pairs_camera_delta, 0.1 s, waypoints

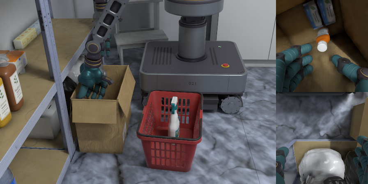R -207 -300 2053, 4 86 51, -11 51 -86, 202, tips 0 -119 232, 37 116 235, 0 116 235, -37 116 235. L -259 40 1690, -17 76 63, -45 50 -74, 57, tips 0 44 232, 37 -41 235, 0 -41 235, -37 -41 234. Camera 1135, -4 -86 -50

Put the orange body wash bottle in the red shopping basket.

R: position x=+0 y=+0 z=+0 index index_x=+0 index_y=+0 index_z=+0 middle middle_x=+0 middle_y=+0 middle_z=+0 ring ring_x=+0 ring_y=+0 ring_z=+0 | L: position x=-1 y=+1 z=+0 rotation rx=-0.6 ry=-0.1 rz=+0.3 grip=-1 thumb thumb_x=+0 thumb_y=+0 thumb_z=+0 index index_x=+0 index_y=+0 index_z=+0 middle middle_x=+0 middle_y=+0 middle_z=+0 ring ring_x=+0 ring_y=+0 ring_z=+0
